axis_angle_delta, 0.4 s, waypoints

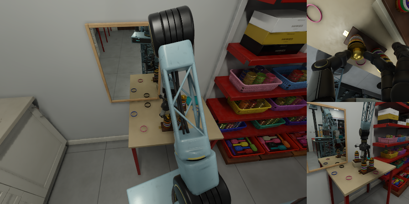R 593 -154 155, 1 -5 -100, 28 -96 5, 29, tips 0 -29 176, 30 94 176, 0 24 178, -30 94 176. Base. Camera 17 175 956, 66 -24 -71, -34 -94 0

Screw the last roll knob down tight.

position: -0.1 0.0 -0.1; rotation: -0.01 0.44 0.90 0.2; gripper: 4.8; thumb: 0.0 -0.8 0.0; index: 0.0 2.1 -1.2; middle: 0.0 1.0 0.0; ring: 0.0 2.1 -1.2
base: 0.0 0.0 0.0
